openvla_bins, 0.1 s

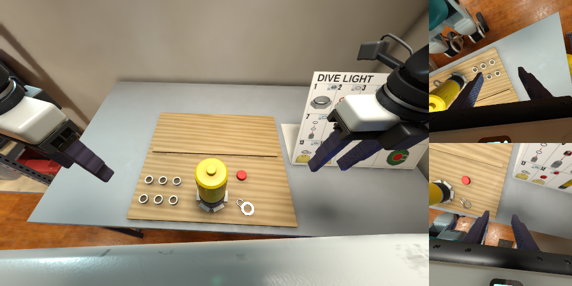R 244 44 350, -1 58 82, 100 -4 3, 54. L -256 48 328, 1 57 82, -95 -25 19, 85. Base. Head -2 55. Camera 1323, 0 -57 -82

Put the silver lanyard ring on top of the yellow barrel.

119 136 135 128 121 118 108 124 129 128 128 127 126 169 128 128 128 128 128
